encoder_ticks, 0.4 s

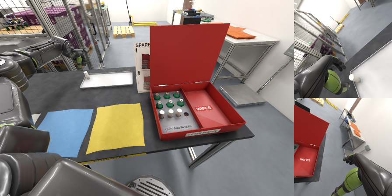R joints -12 132 42 78 119 -82 17, 454 -364 434, 0 0 -100, 100 0 0, 96, tips 15 -12 123, 21 106 124, 4 106 125, -13 107 122, -28 104 102. L joints 109 64 -120 49 86 -45 16, 570 672 110, 3 17 -98, -88 -46 -11, 41, tips 15 -19 124, 24 -74 125, 7 -75 125, -10 -40 66, -22 -39 59. Torso joints 364. Base. Head 20 46. Camera 97 29 484, 65 24 -72, 34 -94 0
1911,3550,2521,2938,3402,1120,2238,96,15,-12,123,21,106,124,4,106,125,-13,107,122,-28,104,102,3285,2777,683,2611,3022,1539,2235,41,15,-19,124,24,-74,125,7,-75,125,-10,-40,66,-22,-39,59,364,0,0,2048,2275,2570

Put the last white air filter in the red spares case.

1911,3550,2521,2938,3402,1120,2238,96,15,-12,123,21,106,124,4,106,125,-13,107,122,-28,104,102,3248,2773,689,2600,3027,1568,2239,42,15,-19,124,24,-74,125,7,-75,125,-10,-40,66,-21,-39,59,364,0,0,2048,2274,2570
